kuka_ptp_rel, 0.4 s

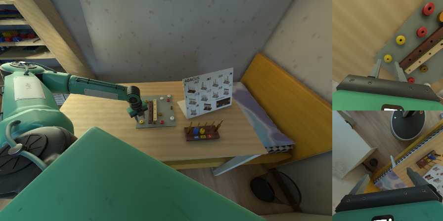R joints 7 113 20 120 -56 100 -144, 375 -417 463, 0 0 -100, 0 100 0, 110. L joints 88 74 -117 123 73 -67 -65, 417 374 61, 0 0 -100, 89 -46 0, 37. Torso joints 673. Base. Head 27 51. Camera 121 34 659, 56 29 -78, 45 -89 0

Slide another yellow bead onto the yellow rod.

L: PTP_REL {A1 -0.14, A2 0.02, A3 -0.05, A4 -0.07, A5 -0.13, A6 0.15, A7 -0.03}
